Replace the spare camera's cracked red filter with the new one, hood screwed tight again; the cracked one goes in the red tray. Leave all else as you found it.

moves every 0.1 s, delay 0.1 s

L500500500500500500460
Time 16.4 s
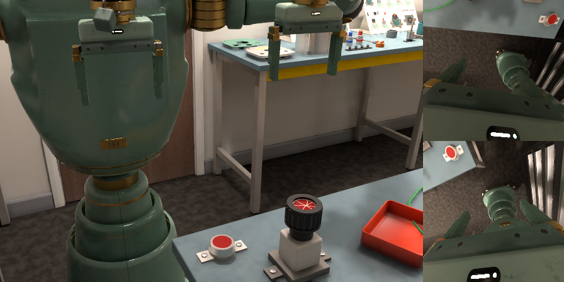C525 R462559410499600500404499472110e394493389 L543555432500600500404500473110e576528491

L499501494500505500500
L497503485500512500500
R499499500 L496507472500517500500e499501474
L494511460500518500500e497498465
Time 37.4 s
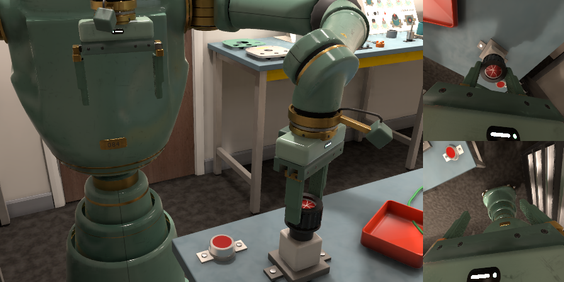C525 R462559410499600500404499472110e394493389 L532590371500600499439499420052e558530440

L499500501501446499500
L499500501501446500500
L499500501500450500500
L499500501501470500500
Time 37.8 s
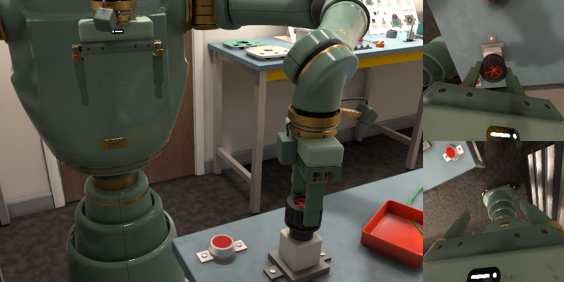C525 R462559410499600500404499472110e394493389 L532590372500600499517499402052e558526440

L499500501501490500500
hold
hold
L499500501501500500513
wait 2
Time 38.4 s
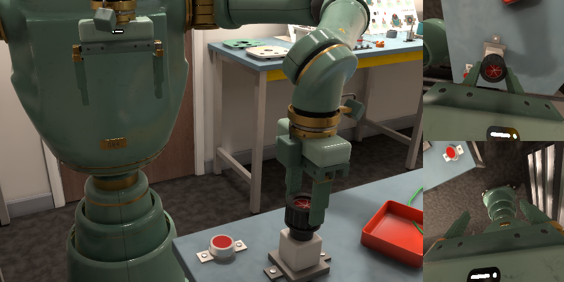C525 R462559410499600500404499472110e394493389 L532590372500600500535499406052e557524440

hold
hold
hold
hold
L500499500
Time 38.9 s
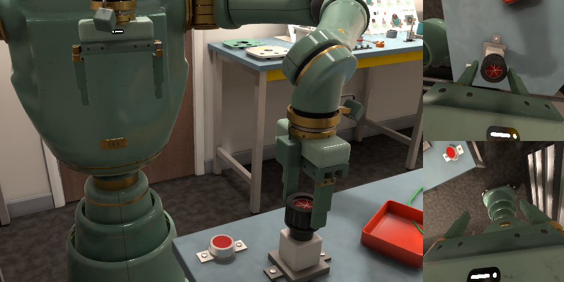C525 R462559410499600500404499472110e394493389 L532590372500600500535500406065e557524440

L500499500500504500500
L500499500500523500500
L500499501500544500500
L500500501500553500500
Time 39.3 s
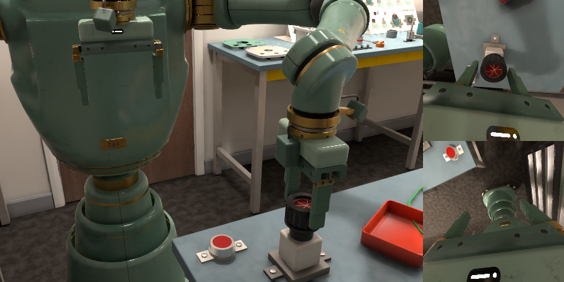C525 R462559410499600500404499472110e394493389 L532590371500600500520500402065e557525440

L500500500500553500500
L500500500500553500500
L500500501500553500500
L500499501500554500500
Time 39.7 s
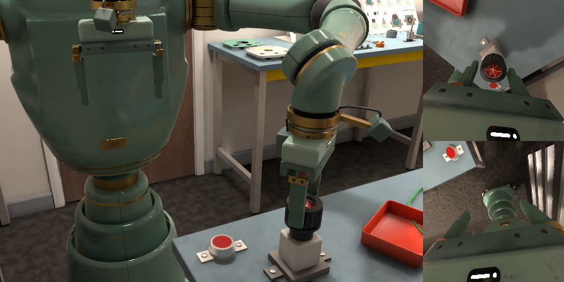C525 R462559410499600500404499472110e394493389 L532590371500600500434500424065e558531440

L499499500500554500500
L499500500500554500500
L500500500500554500500
L500500501500554500500
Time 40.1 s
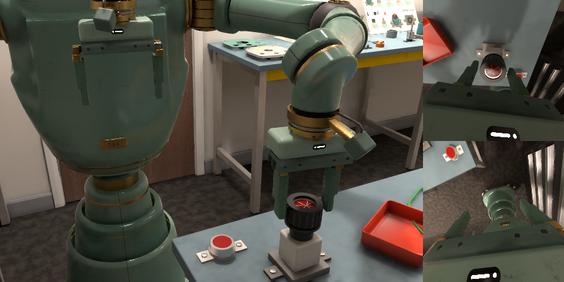C525 R462559410499600500404499472110e394493389 L532590372500600500401500487065e558534440

L499500501501553500500
L499499500500553499500
L500499500500554500500
L500500501500554500500
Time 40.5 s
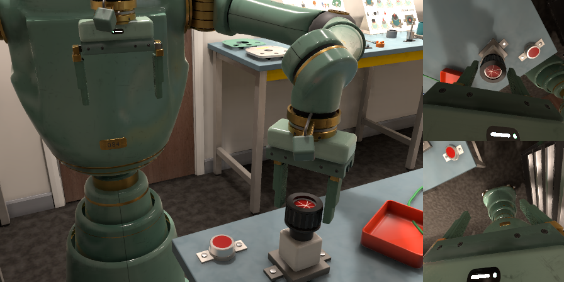C525 R462559410499600500404499472110e394493389 L532590371500600500423500564065e557538440

L500500501500553500500
L500500500500553500500
L500500500500554500500
L499499500500554500500
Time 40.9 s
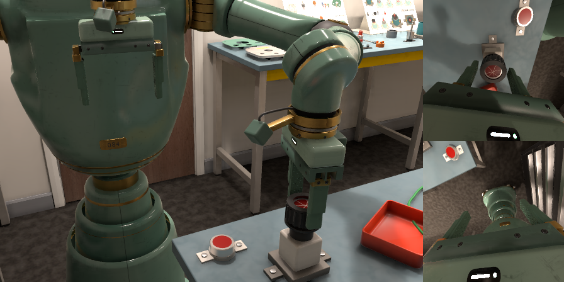C525 R462559410499600500404499472110e394493389 L532590372500600500495500600065e556543440

L499499501500554499500
L500500501500554499500
L500500500500553500500e495513499
L500500500500553500500
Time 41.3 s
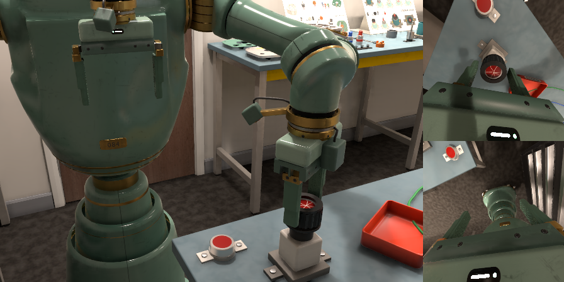C525 R462559410499600500404499472110e394493389 L532590372500600500578500563065e554548440

L499500501500553500500
L499499501501553500500
L500499500501554500500
L500499500500553500500
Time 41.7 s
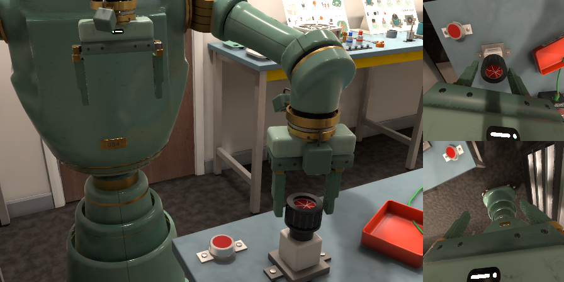C525 R462559410499600500404499472110e394493389 L532590372500600500600500496065e553552440

L500500501500550500500e493513499
L500500501500531500500
L499500500
L499499500500501500500
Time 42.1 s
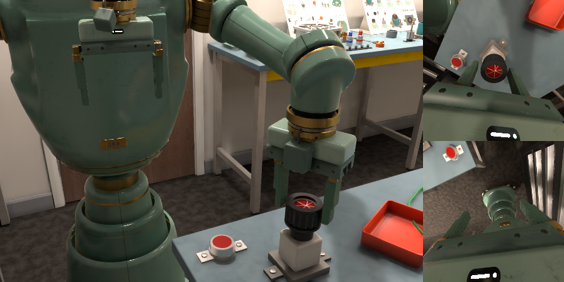C525 R462559410499600500404499472110e394493389 L532590372500600500576500434065e550556439

L500499500500500500460
L500500501500500500460
L500500501500499500460
L499500501500499500490
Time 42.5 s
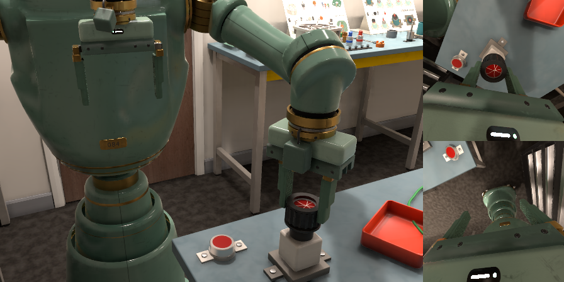C525 R462560410499600500404499472110e394493389 L532590371500600500575500433052e550556439

L499500501500496500490
L499500501500477500490
L499500501500457500500
L499500501500448500500
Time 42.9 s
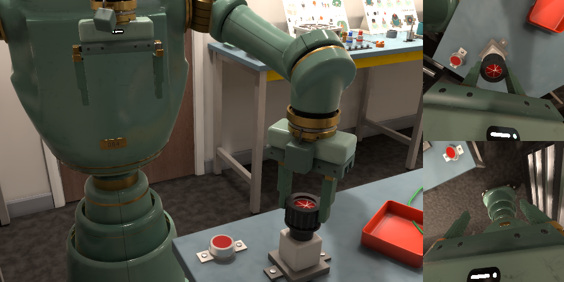C525 R462560410499600500404499472110e394493389 L532590371500600500584500446052e551555439

L499500501500445500500
L499500501499445500500
L499500501499445499500
L499500501500446499500
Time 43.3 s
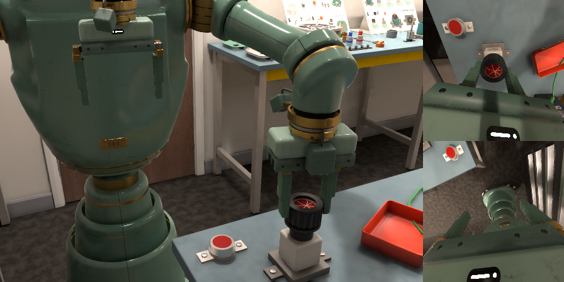C525 R462560410499600500404499472110e394493389 L532590371500600500597500524052e554550440

L499500501500446499500e503493500
L499500501500445499500
L499500501500445500500
L498500501500446500500
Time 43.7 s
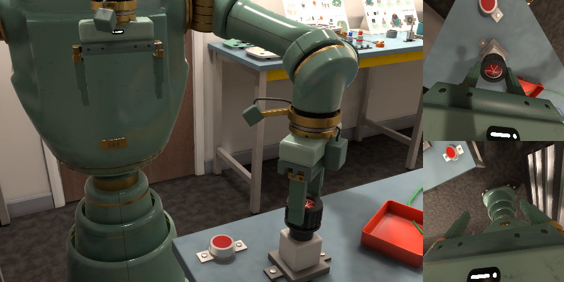C525 R462560410499600500404499472110e394493389 L533590371500600500548500587052e555546440

L498500501500446500500
L498500501500446500500
L498500501500446500500
L498500500500446500500
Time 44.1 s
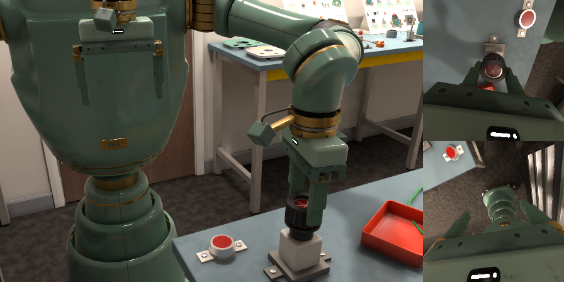C525 R462559410499600500404499472110e394493389 L532590372500600500468500595052e557541440

L499500500500446500500
L499500500500446500500
L499500500500446500500
L499500500500446500500
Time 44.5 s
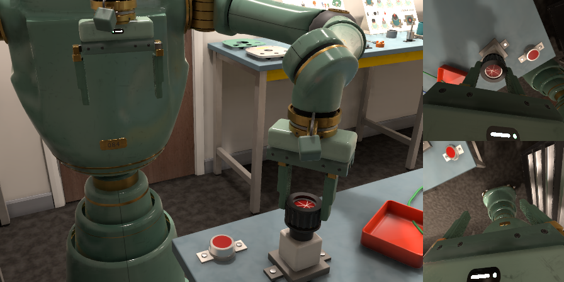C525 R462559411499600500404499472110e394493389 L532590372500600500409500541052e557537440

L499500500500446499500
L499500500500446499500
L499500500500446499500
L500500500500446499500
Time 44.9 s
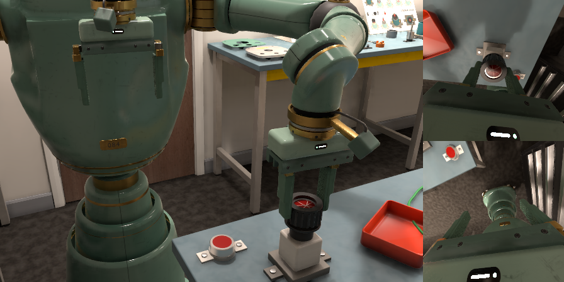C525 R462559411499600500404499472110e394493389 L532590372500600500408500460052e558532440

L500500500500447499500
L500500500500447499500
L500500500500447499500
L500500500500446499500
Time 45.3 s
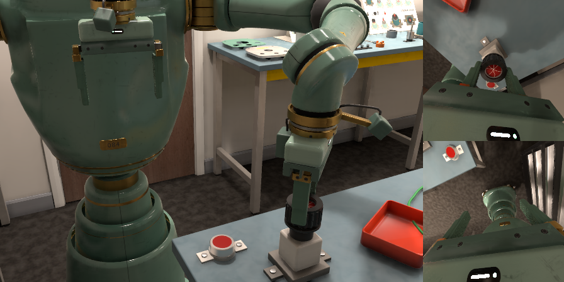C525 R462559410499600500404499472110e394493389 L532590372500600500468500405052e558528440

L500500500500450499500
L500500500500469499500
hold
L500500501500498500500
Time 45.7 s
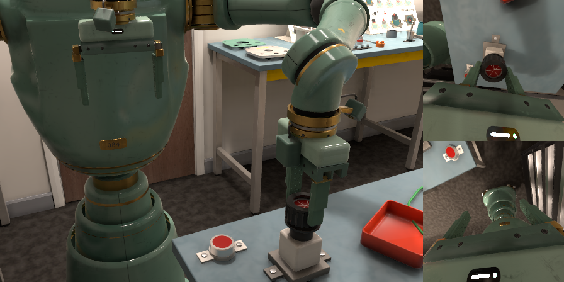C525 R462559410499600500404499472110e394493389 L532590371500600500534500406052e557524440

L500500501500500500500
L500500501500501500513
hold
hold
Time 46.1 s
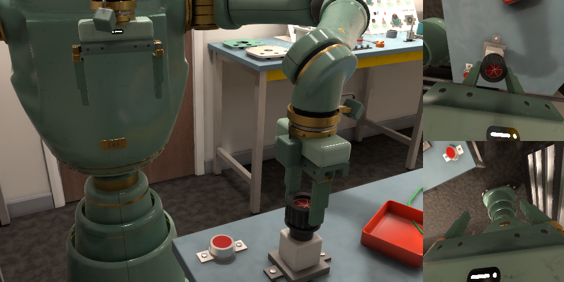C525 R462559410499600500404499472110e394493389 L532590372500600500535500406063e557524440

hold
L500499500500503500500
L500499500500521500500
L499499500500541500500
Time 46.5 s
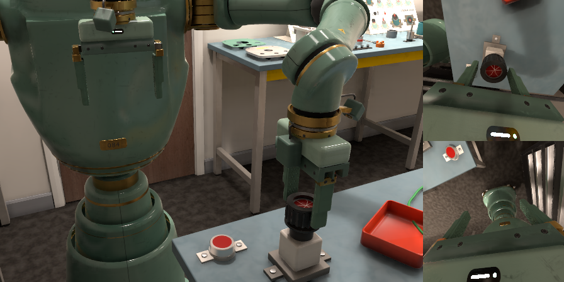C525 R462559410499600500404499472110e394493389 L532590372500600500533500406065e557524440

L500500501500549500500
L500500501500550500500
L500500501500551499500
L500499500500551499500
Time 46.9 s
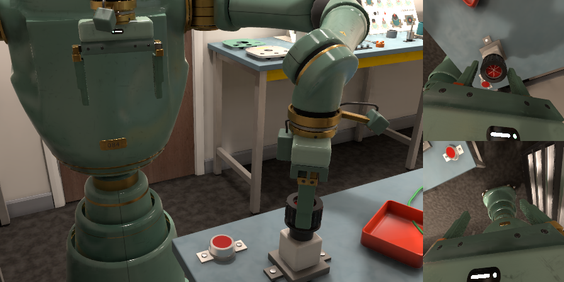C525 R462559410499600500404499472110e394493389 L532590372500600500457500410065e558529440

L499499500501550500500
L499500501501550500500
L500500501500550500500
L500500500500550500500
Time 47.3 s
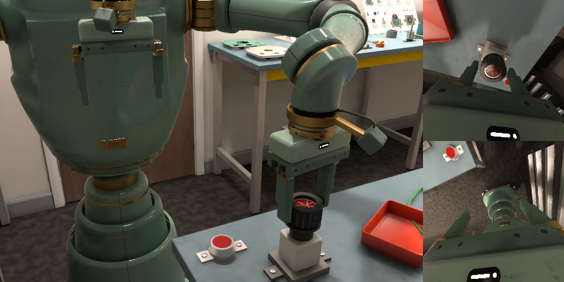C525 R462559410499600500404499472110e394493389 L532590372500600500410500457065e558532440

L500500500500550500500
L499500500500551500500
L500500501500551500500
L500499501500550500500
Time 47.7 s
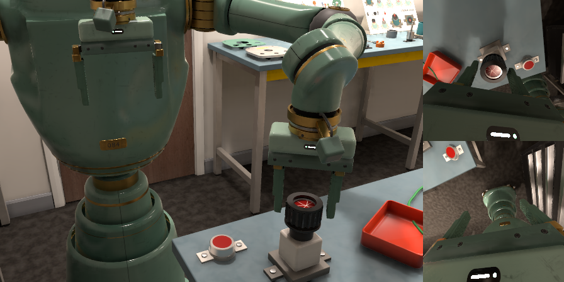C525 R462559410499600500404499472110e394493389 L532590371500600500409500542065e557538440

L500499501500550500500
L499500501500550499500
L500500500500550499500
L500500500501551500500
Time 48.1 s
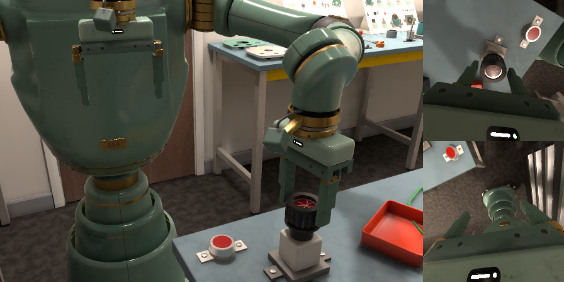C525 R462559410499600500404499472110e394493389 L532590372500600500456500590065e557541440

L499500501501550500500
L499499500500550500500
L500499500500551500500
L500500501500550500500
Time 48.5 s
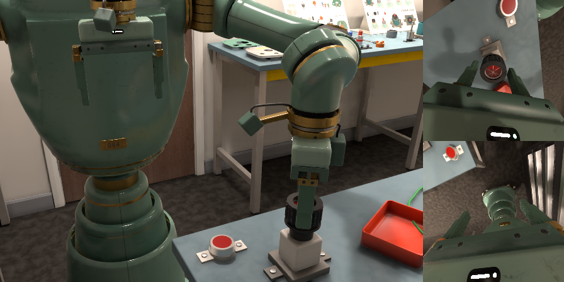C525 R462559410499600500404499472110e394493389 L532590372500600500531500595065e556545440

L500500501500550500500
L500499500500551500500
L500500500500551500500
L499500500500550500500
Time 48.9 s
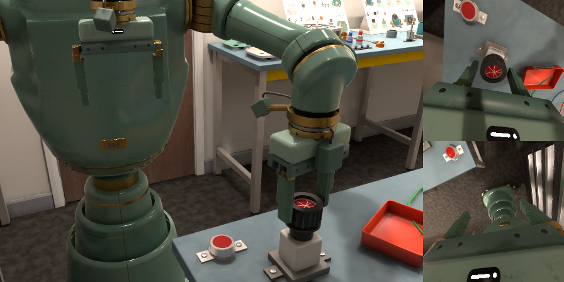C525 R462559410499600500404499472110e394493389 L532590372500600500589500545065e554549440

L499499501500550500500e494512499
L500499501500546500500
L500500500500528500500
L500500500500510500500
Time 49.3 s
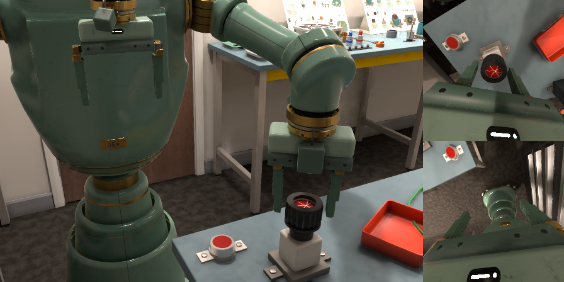C525 R462559410499600500404499472110e394493389 L532590372500600500596500472065e552553440

hold
L499499501500499500460
L499499501500499500460
L500500501500500500460
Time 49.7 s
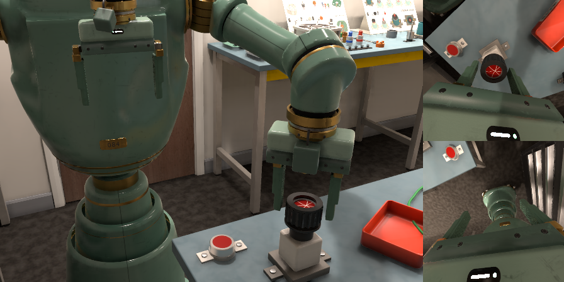C525 R462559410499600500404499472110e394493389 L532590372500600500593500464062e552554439

L499500501500500500490
L499500501500496500490
L499500501500478500490
L499500501500458500500
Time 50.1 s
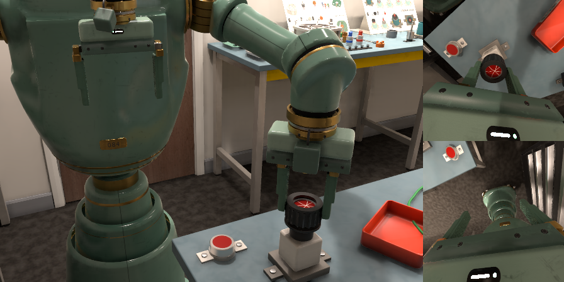C525 R462559410499600500404499472110e394493389 L532590372500600500594499466053e552554439

L499500501500449500500
L499500501500447500500
L499500501499447500500
L499500501499447500500
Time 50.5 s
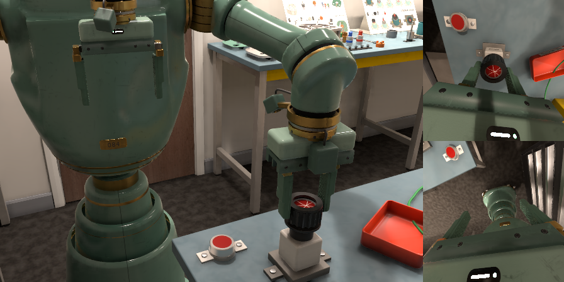C525 R462560410499600500404499472110e394493389 L532590372500600500593500536053e554549440

L499500501500447500500
L499500501500447500500e502493500
L499500501500447500500
L499500501500447500500
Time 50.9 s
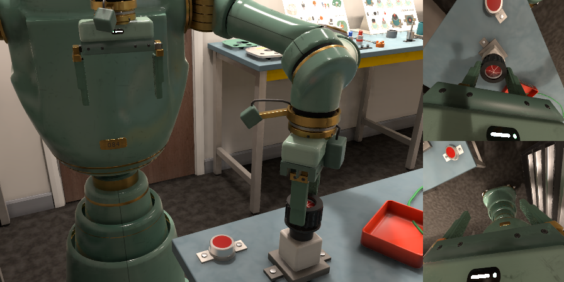C525 R462560410499600500404499472110e394493389 L532590372500600500539500592053e556545440

L500500501500447500500
L500500501499448500500
L500500501499447499500
L500500501500447499500
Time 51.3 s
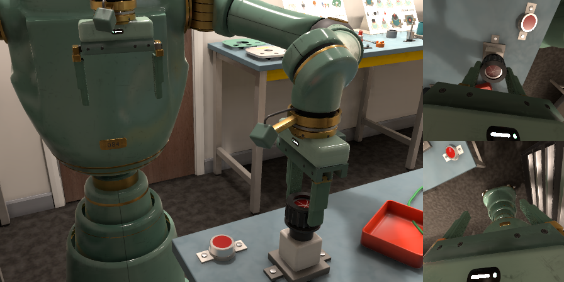C525 R462560410499600500404499472110e394493389 L532590371500600500461500592053e557541440

L500500501499447500500
L500499501499448500500
L500499501500448499500
L499499501500448499500
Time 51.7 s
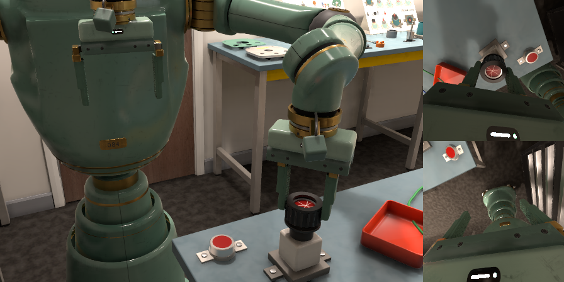C525 R462560410499600500404499472110e394493389 L532590371500600500406500535053e558536440

L499498501500448499500
L499497501500448499500
L499497501500448499500
L499496501500448499500
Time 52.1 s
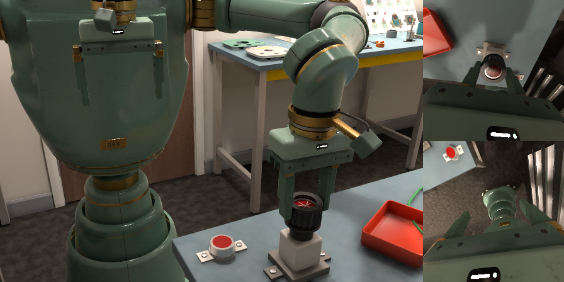C525 R462560410499600500404499472110e394493389 L532590371500600500410500457053e558532440

L499495501500448499500
L499495501500451500500
L500496501500470500500
L500499501500490500500
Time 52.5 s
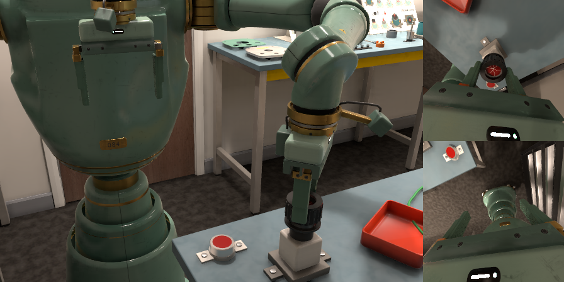C525 R462559410499600500404499472110e394493389 L532589372500600500466500406053e558527440

hold
hold
L500493500
L500487500
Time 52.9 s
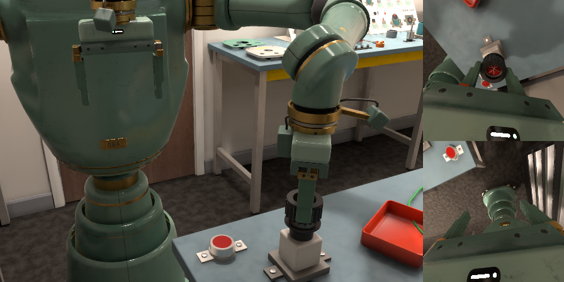C525 R462559410499600500404499472110e394493389 L532588372500600500475500403053e558527440

L500485500
L500486502
L504486511
L509487522
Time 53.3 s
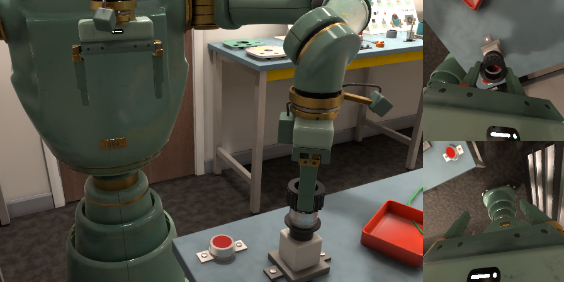C525 R462559410499600500404499472110e394493389 L532583372500600500475500403053e558524441

L515492535501500501500
L519501544
L519513545
L517525540
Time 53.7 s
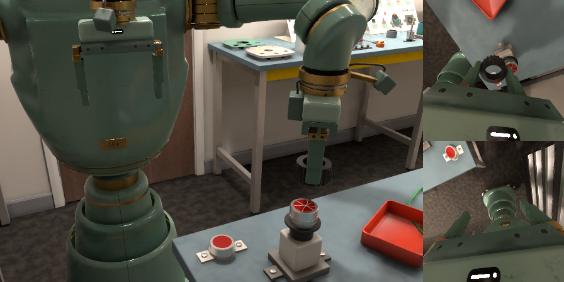C525 R462559410499600500404499472110e394493389 L539580385500600500475500403053e566522454

L513537531
L509545521
L505547513
L503544507
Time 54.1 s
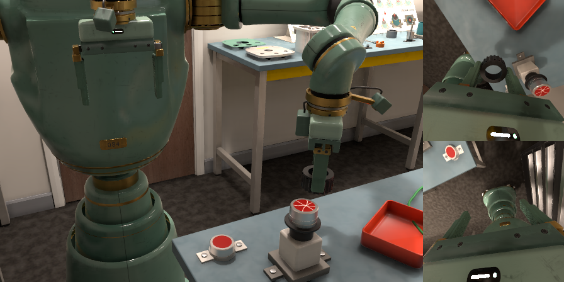C525 R462559410499600500404499472110e394493389 L545595399500600501475500403053e572529466

L501534503
L500523502
L500514501499500499500
L500508501
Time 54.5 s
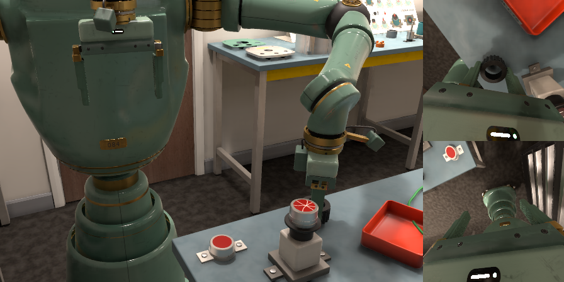C525 R462559410499600500404499472110e394493389 L546611401499600501475500403053e572536466

L499503500
hold
hold
hold
L500500500500500500513
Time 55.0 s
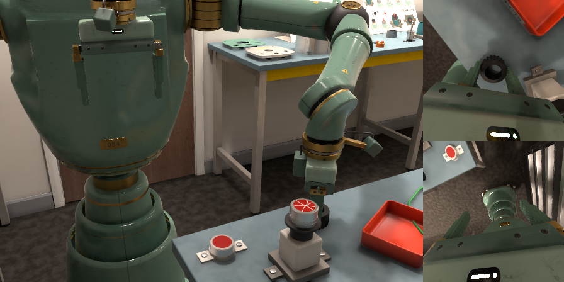C525 R462559410499600500404499472110e394493389 L546613401500600500475500403053e572537466

L500497500
L500487500
L499476500500500500488
L499467500
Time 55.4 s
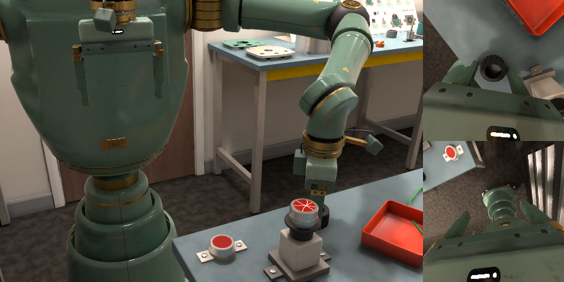C525 R462560410499600500404499472110e394493389 L546609401500600500475500403063e572535467

L498461498
L496457492
L493455485
L489461475
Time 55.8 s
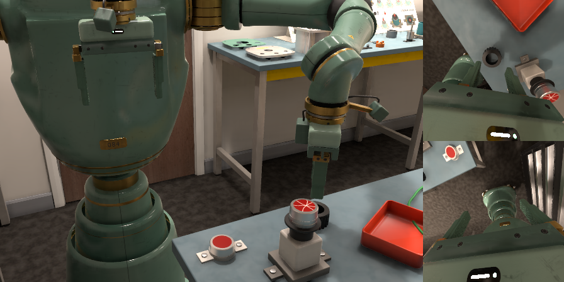C525 R462559410499600500404499472110e394493389 L545594399500600499475499403054e572530467

L485470466
L482482459
L480493456
L482500461
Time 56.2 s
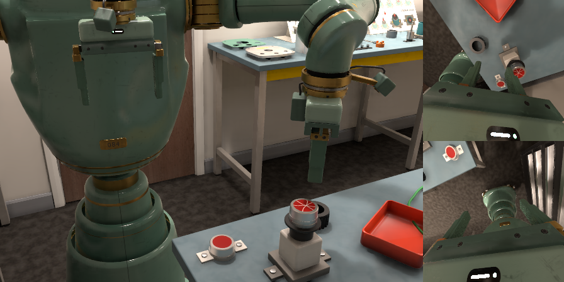C525 R462559410499600500404499472110e394493389 L539581385500600500475500403054e566524453

L487504470
L493508483
L497510494
L499506499
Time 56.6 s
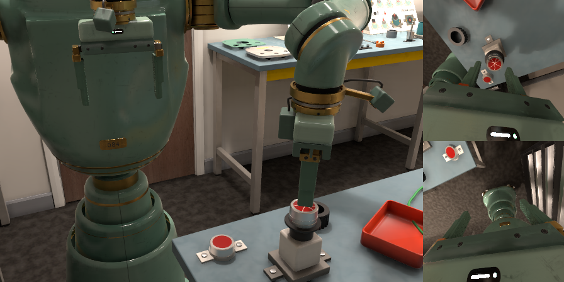C525 R462559410499600500404499472110e394493389 L532583372500600501475501403054e558524440

hold
L500500501
hold
hold
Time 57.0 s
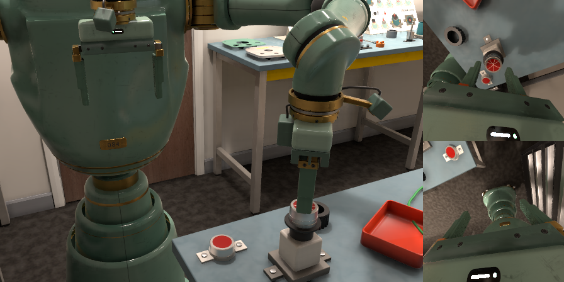C525 R462559410499600500404499472110e394493389 L532584371500600500475500403054e558525440

hold
L500505501
L500510501
L500511501
L501510500
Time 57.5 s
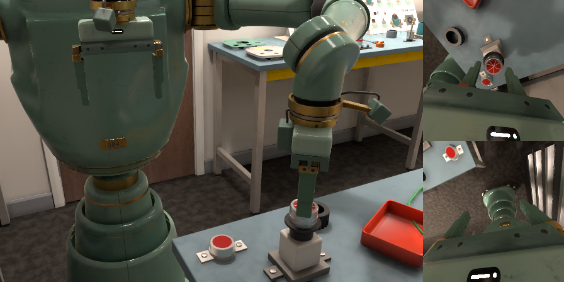C525 R462559410499600500404499472110e394493389 L532587372500600500475500403054e558527440

L500506500
hold
hold
L500499501500500500460
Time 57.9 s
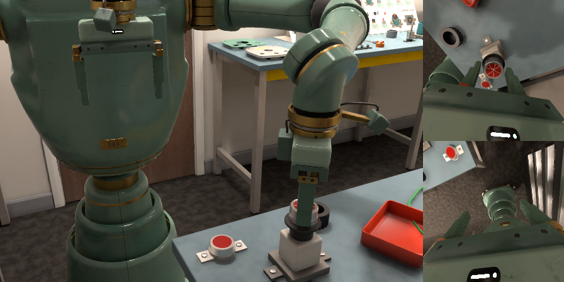C525 R462559410499600500404499472110e394493389 L532590372500600500475500403054e558528440

L500499501500500500460
L500500500500500500460
hold
hold
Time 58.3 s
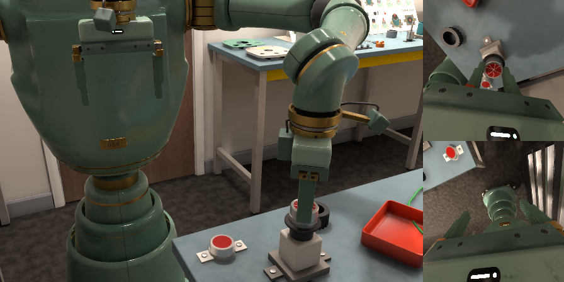C525 R462559410499600500404499472110e394493389 L532590371500600500475500403039e558528440

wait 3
L500493501
L501487501
L508484503
L518485506
